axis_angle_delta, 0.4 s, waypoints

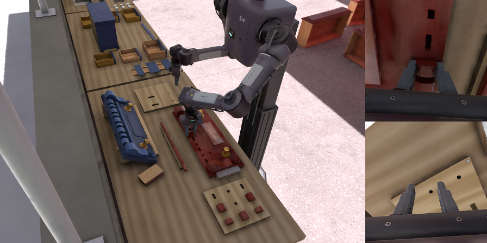R 291 -340 104, 0 0 -100, 44 90 0, 37. L 360 38 38, 0 0 -100, 100 0 0, 33. Base. Camera 827 1035 1137, -28 -68 -68, -93 38 1

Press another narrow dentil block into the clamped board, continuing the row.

right position: 0.0 -0.1 0.0; rotation: -0.19 0.03 -0.98 0.4
left position: -0.1 0.0 -0.8; rotation: 0.15 -0.68 -0.72 0.5; gripper: 0.0
base: 0.0 0.0 0.0
